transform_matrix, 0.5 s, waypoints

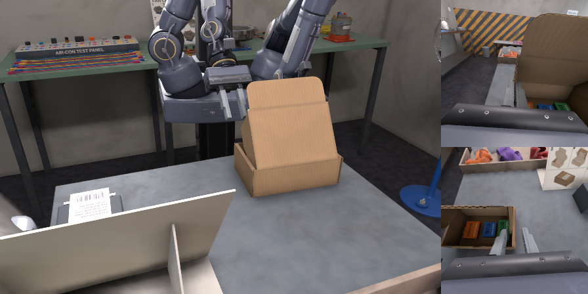R 460 -74 164, 70 5 -72, 11 -99 3, 30. L 485 144 129, 98 3 -19, 3 -100 0, 2. Base. Camera 1225 -286 495, -86 19 -47, 22 97 -1
right matrix: 0.709 0.108 0.697 0.460 0.098 -0.994 0.055 -0.074 0.698 0.029 -0.715 0.164; gripper: 0.030
left matrix: 0.191 0.031 0.981 0.485 0.007 -1.000 0.030 0.144 0.982 0.001 -0.191 0.129; gripper: 0.002
base: 0.000 0.000 0.000

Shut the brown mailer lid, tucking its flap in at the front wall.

right matrix: 0.709 0.456 0.537 0.472 0.453 -0.879 0.149 -0.105 0.540 0.138 -0.830 0.199; gripper: 0.070
left matrix: 0.190 0.031 0.981 0.486 0.010 -1.000 0.029 0.144 0.982 0.005 -0.190 0.129; gripper: 0.000
